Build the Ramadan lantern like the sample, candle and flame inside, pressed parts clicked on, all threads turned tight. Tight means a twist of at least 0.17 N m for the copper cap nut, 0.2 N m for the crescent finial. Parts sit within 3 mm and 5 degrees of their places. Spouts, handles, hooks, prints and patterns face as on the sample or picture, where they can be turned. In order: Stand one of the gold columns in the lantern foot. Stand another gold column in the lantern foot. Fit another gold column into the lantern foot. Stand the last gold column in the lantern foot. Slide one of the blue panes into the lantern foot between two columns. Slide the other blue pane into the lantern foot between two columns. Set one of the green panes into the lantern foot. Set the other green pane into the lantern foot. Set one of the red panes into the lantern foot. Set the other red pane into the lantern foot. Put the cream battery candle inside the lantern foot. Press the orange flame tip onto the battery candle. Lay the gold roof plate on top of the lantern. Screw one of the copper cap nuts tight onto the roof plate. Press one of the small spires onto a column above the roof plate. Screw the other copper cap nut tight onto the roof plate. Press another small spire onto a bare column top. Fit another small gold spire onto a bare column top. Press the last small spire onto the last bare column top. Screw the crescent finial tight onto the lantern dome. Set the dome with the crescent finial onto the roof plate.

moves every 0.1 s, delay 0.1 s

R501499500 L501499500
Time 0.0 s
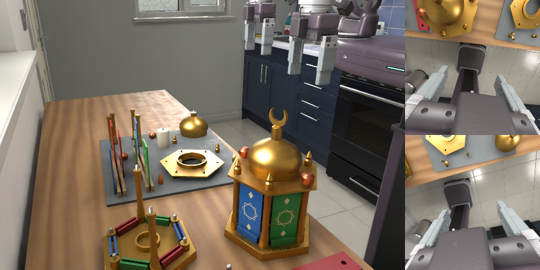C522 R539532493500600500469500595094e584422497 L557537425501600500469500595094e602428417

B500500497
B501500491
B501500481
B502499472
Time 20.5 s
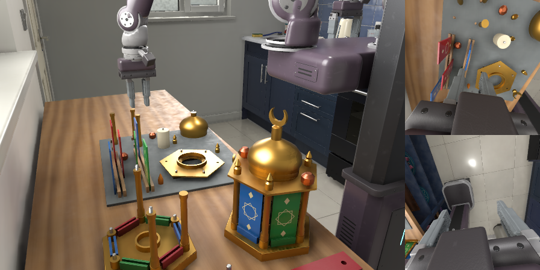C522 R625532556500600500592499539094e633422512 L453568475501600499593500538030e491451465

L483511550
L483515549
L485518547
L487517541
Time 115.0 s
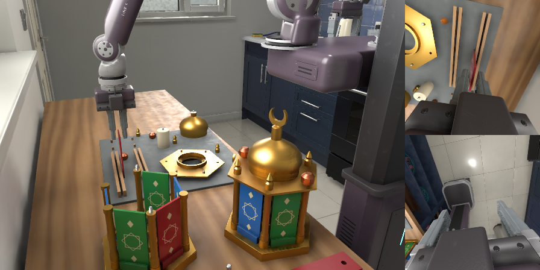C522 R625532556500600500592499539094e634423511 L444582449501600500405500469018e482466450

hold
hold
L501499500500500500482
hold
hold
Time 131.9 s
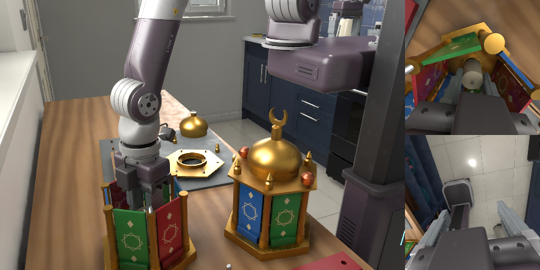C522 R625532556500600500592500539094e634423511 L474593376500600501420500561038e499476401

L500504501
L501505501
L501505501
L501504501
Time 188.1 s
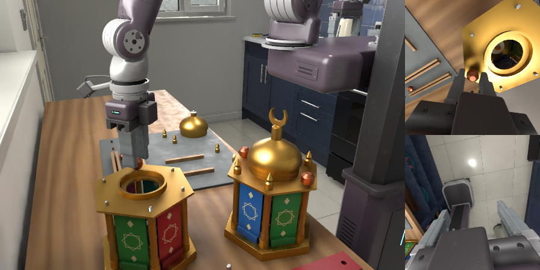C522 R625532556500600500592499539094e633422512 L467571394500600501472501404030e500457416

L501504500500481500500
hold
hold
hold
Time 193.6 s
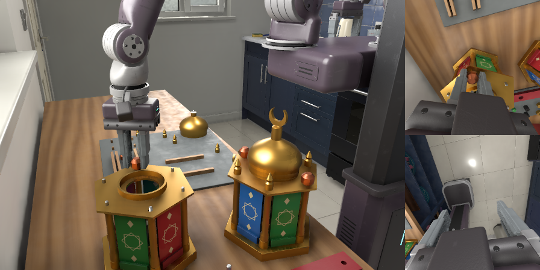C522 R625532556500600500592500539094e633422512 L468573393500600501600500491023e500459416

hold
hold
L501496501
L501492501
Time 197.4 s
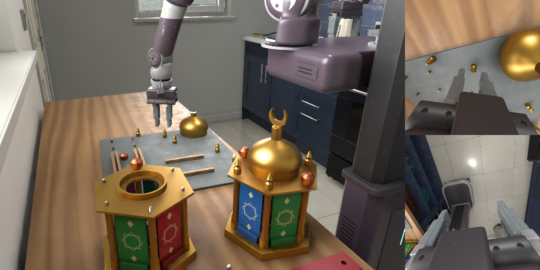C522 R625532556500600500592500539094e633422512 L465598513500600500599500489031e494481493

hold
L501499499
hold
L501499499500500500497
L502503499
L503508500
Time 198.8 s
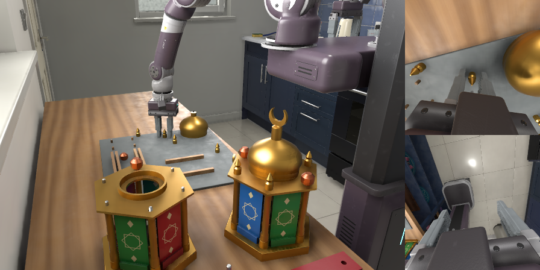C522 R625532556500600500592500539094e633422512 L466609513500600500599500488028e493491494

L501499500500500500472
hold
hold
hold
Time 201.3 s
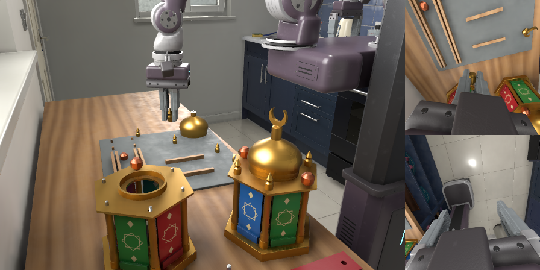C522 R625532556500600500592500539094e633422512 L480564435500600501599500488013e507443442

L504487444
L505494443
L506504443498500499500
L507512446
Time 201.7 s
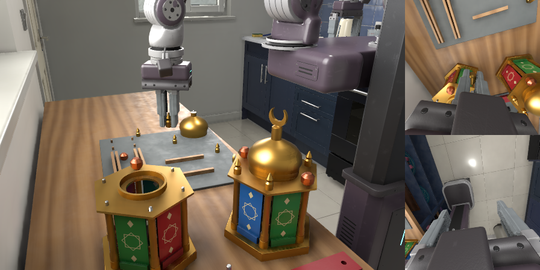C522 R625532556500600500592500539094e633422512 L482560412500600501599500488013e512441430

L507516453499500499500
L506516462
L505512474
L503508484
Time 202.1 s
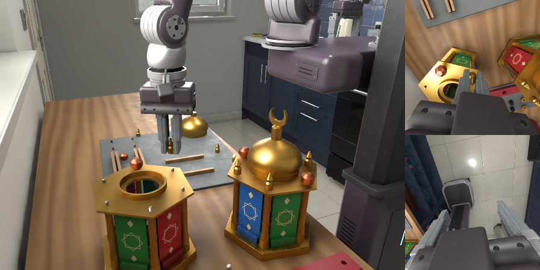C522 R625532556500600500592500539094e633422512 L485566393501600501599499488013e511448417

L502503492
hold
hold
hold
hold
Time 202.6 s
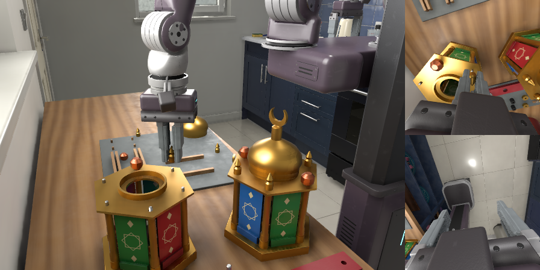C522 R625532556500600500592500539094e633422512 L486568390501600500599499488013e511450414

hold
L500499501
L500499502
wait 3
L501504499
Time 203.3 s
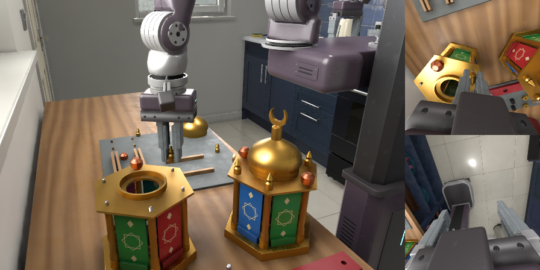C522 R625532556500600500592500539094e633422512 L486568391501600500599499488013e511450414

L502509497
L501509498
L500507499
L501508500
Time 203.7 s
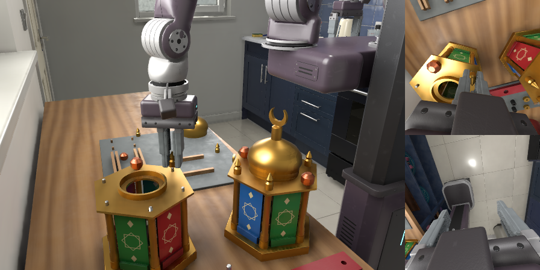C522 R625532556500600500592500539094e633422512 L486571390501600501599499488013e510453413

L501511501
L501512501
L501515501
L501516501500500499500
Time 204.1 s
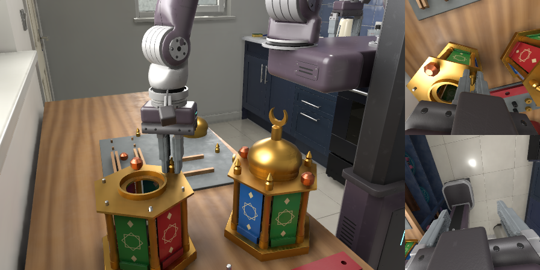C522 R625532556500600500592500539094e633422512 L486573390501600500599499488013e509455412

hold
hold
L501514501
L501507501
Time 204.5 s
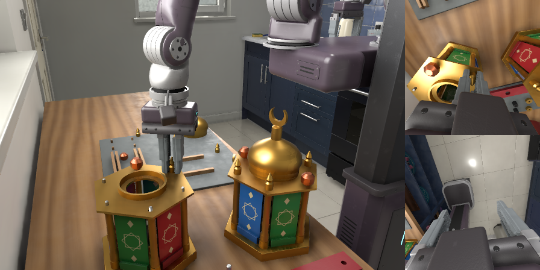C522 R626532557500600500592500539094e633422512 L486574390500600499599500488013e508455412

L501500501
L501498501
hold
hold
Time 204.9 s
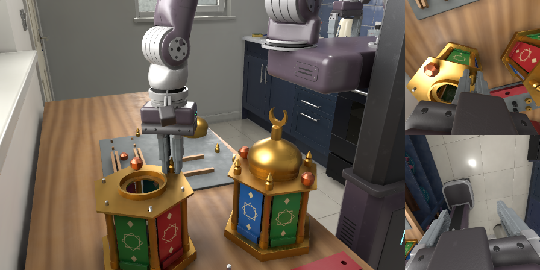C522 R625532556500600501592499539094e633422512 L486574390501600500599499488013e509455412

hold
L501498500500500499510
hold
hold
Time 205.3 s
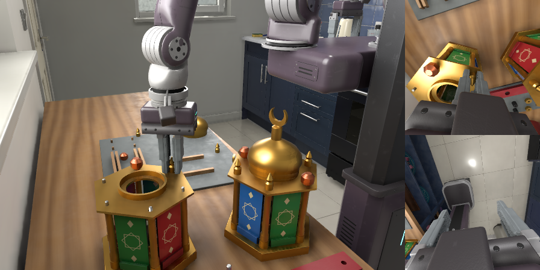C522 R625532556500600501592499539094e633422512 L486574390501600500599499488019e509455412

hold
L501499501
L501495501
L501488501500499500500
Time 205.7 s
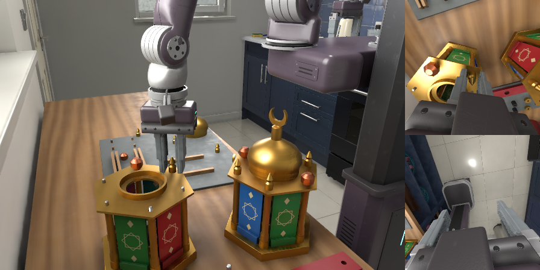C522 R625532556500600500592500539094e633422512 L486573390502600500599498488023e509454412

L500479503500497501500
L499475509500493501500
L497483528500483501500
L495494546500474501500
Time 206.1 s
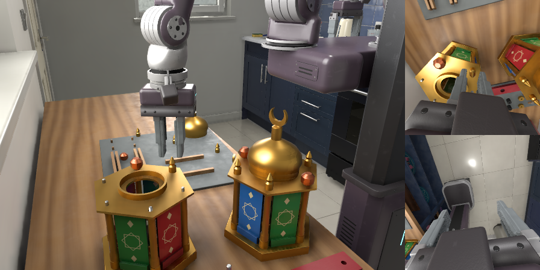C522 R625532556500600501592499539094e633422512 L485565393501600499600499497023e511449416

L494500555501470500500
L493502557501469500500
L493503557501469500500
L492503557501468500500
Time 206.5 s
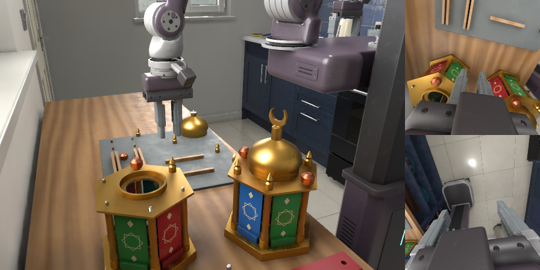C522 R625532556500600501592499539094e633422512 L482565416501600499592500540023e509445428

L489506555501467501500
L485512552501466501500
L478519548501466501500
L473524543502466500500
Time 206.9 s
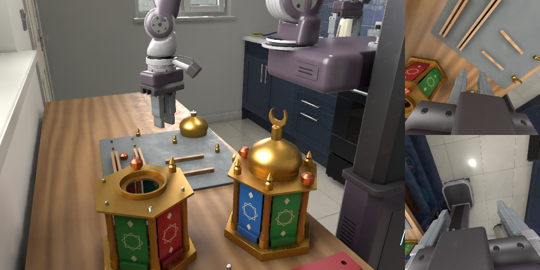C522 R625532556500600501592500539094e633422512 L476569438501600499561501579023e503446442

L470528538502467500500
L468531534501468501500
L467533531501469501500
L466533531501468501500
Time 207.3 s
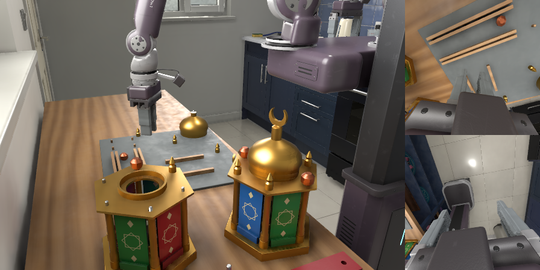C522 R625532556500600500592500539094e633422512 L462581453501600499517501598023e492459452

L467533531501469501500
L468531529501470502500
L472527525501473502500
L477522521500478501500
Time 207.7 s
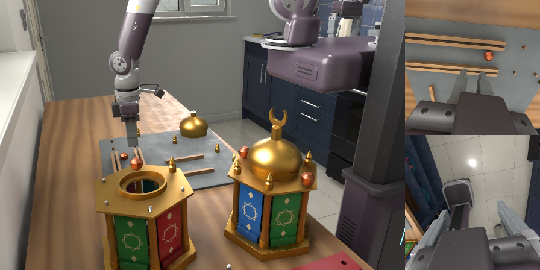C522 R625532556500600500592500539094e633422512 L448595466501600500473501596023e483476460

L484516515500485501500
L491509508501491501500
L496504504
hold
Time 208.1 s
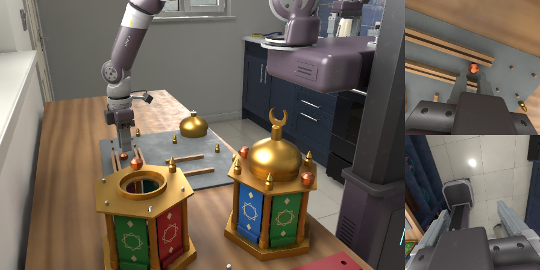C522 R625532556500600500592500539094e633422512 L441601471501600500454501589023e479486464

L501499500500500501500
hold
hold
hold
hold
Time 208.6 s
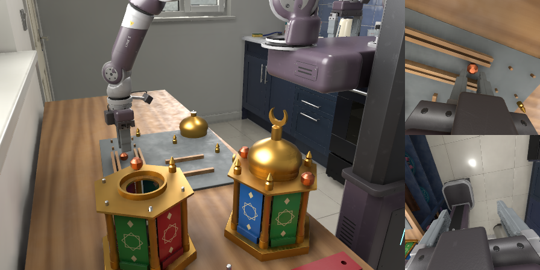C522 R625532556500600500592499539094e633422512 L441601471501600500454500589023e479487465

L501499498
hold
hold
L502498499
hold
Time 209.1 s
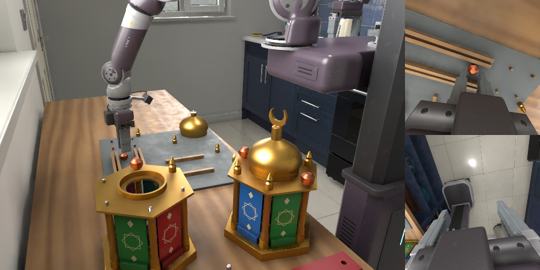C522 R625532556500600500592499539094e633422512 L441601471501600500454500589023e479487464

hold
L501502500500500500514
L501506500
L501511500500501500500
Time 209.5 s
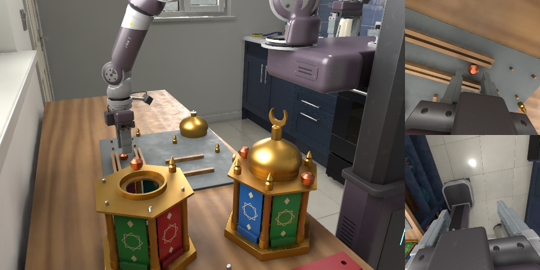C522 R625532556500600500592500539094e633422512 L441602471501600500454500589037e479487464

L501513499
L501511499
L501507500
L501503500
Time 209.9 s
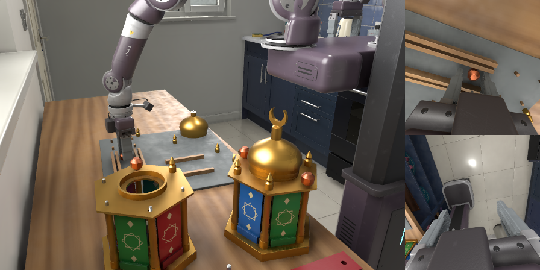C522 R625532556500600500592499539094e633422512 L441607471501600500455501589037e479492464

hold
hold
L501498499500500501463
hold
hold
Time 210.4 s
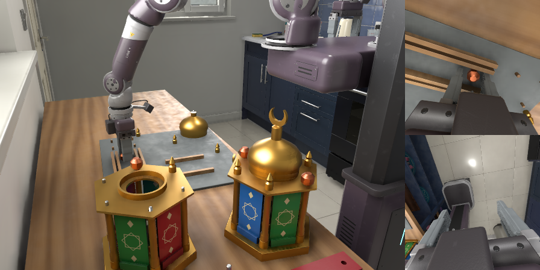C522 R625532556500600500592499539094e633422512 L441608471500600500455500589025e479493464

hold
L501498500
L501493500
L503487499
L509479498500496500500
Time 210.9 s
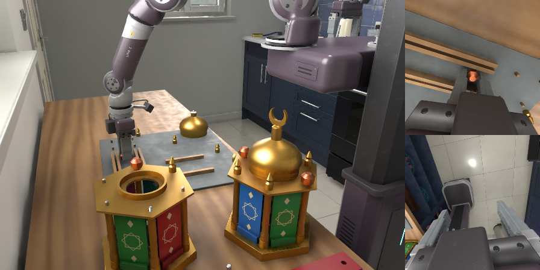C522 R625532556500600500592499539094e633422512 L441607471500600500455500589023e479492465

L518472496500491499500
L526465490500486499500
L531463482500482500500
L528466468500479500500
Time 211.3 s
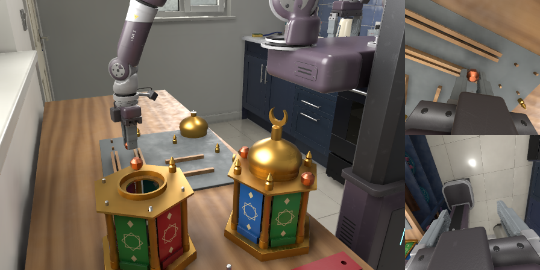C522 R625532556500600500592499539094e633422512 L447596469500600500444500583023e482479463

L520473456500479499500
L515476449500479499500
L512478446500479499500
L511479446500480499500
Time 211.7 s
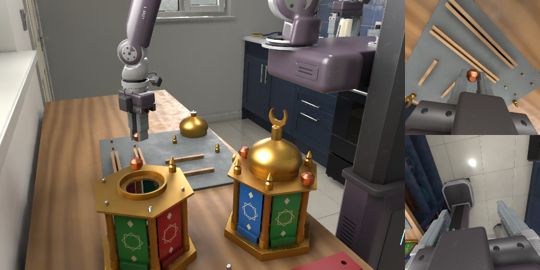C522 R625532556500600500592500539094e633422512 L457584453499600500422499563023e488464452

L512479446499480499500
L512478446499479499500
L512478446499479500500
L511478447499480500500
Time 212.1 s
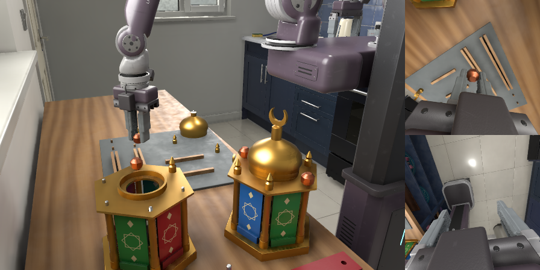C522 R625532556500600500592500539094e633422512 L462575431500600501407500537023e494457438

L511479447499480499500
L512479447499480499500
L512478446499480500500
L512480447499480500500
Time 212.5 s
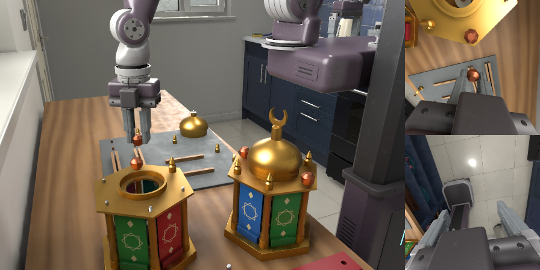C522 R625532556500600500592500539094e633422512 L466566408500600501400500508023e501451425

L512482446499479499500
L513488445500479499500
L514496445500478500500
L515506445499478500500
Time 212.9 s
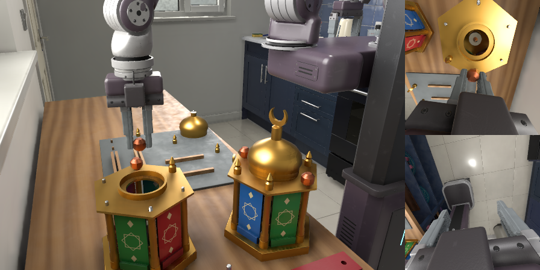C522 R625532556500600500592500539094e633422512 L472559386500600501402500478023e507450415

L516512449499480499500
L515516456500482499500
L512516465500485500500
L509512477499490500500
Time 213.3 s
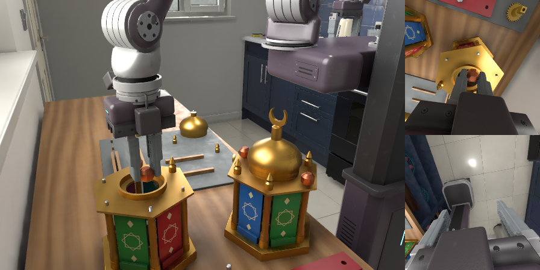C522 R625532556500600500592500539094e633422512 L478564365501600502413502451023e509458402

L506507487499494500500
L503502494
hold
hold
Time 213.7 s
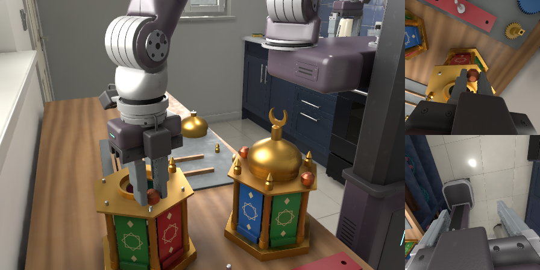C522 R625532556500600501592500539094e633422512 L481568357501600502419501442023e510463397

hold
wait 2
L500499502
hold
hold
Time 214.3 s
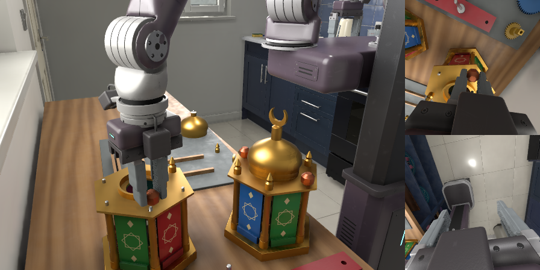C522 R625532556500600501592499539094e633422512 L480568358501600502419501442023e510463397

hold
L500499502
L499500504
L499501505
L499502504
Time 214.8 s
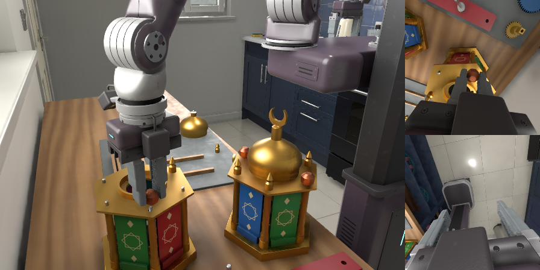C522 R625532556500600501592499539094e633422512 L480569358501600502419501442023e510463397

L500503503
L500504502
L500505502
L501505501
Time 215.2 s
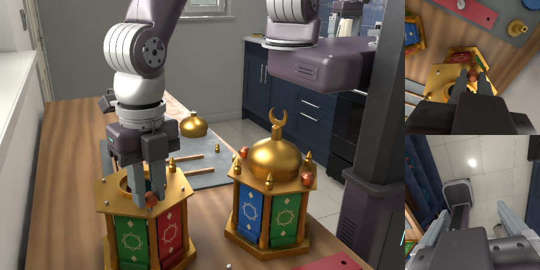C522 R625532556500600501592499539094e633422512 L479570359501600502419501442023e509464398

L501504501
L501504501
L501499501
hold
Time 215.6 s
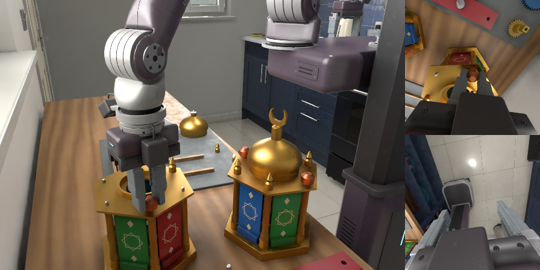C522 R625532556500600501592500539094e633422512 L479572359500600501419501442023e509466397

hold
hold
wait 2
L502499502500512500500
L502499502500527500500
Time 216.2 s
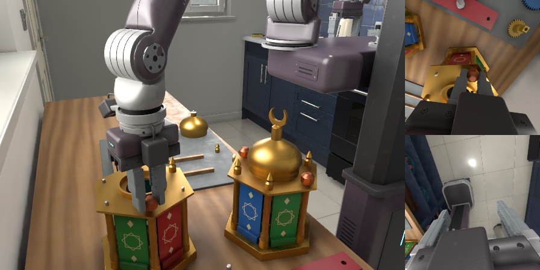C522 R625532556500600501592499539094e633422512 L479572359500600501419501442023e509466397

L503499502500541500500
L503499502500551501500
L503499501501554500500
L503499501501556501500
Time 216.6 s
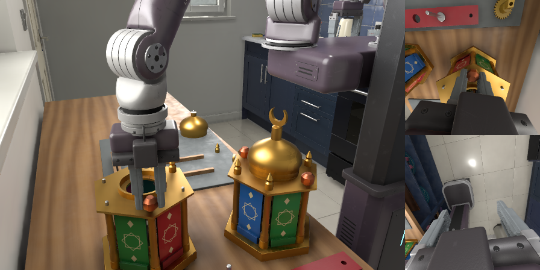C522 R625532556500600501592499539094e633422512 L480572359501600501400501494023e509465397

L503499500501556501500
L502499500500553501500
L502499500500541501500
L501499500501526501500
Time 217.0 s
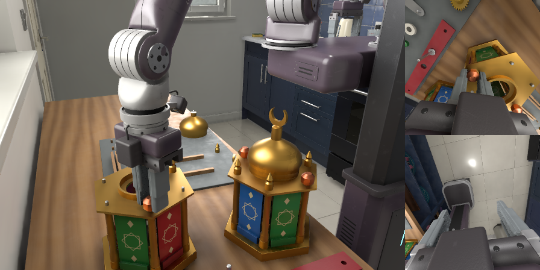C522 R625532556500600501592499539094e633422512 L481572359501600501422500562023e509465397

L501499501501520501500
L501499501501519501500
L501499501501518501500
L501499501501521501500
